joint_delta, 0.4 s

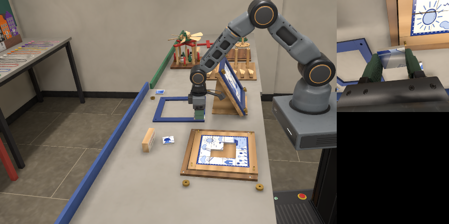R joints 8 37 103 0 39 0, 517 -62 102, 1 -1 -100, 12 99 -1, 49. Torso joints 577. Base. Camera 603 1074 775, 4 -87 -50, -100 0 -9

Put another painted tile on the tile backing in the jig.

R371416677509409649494
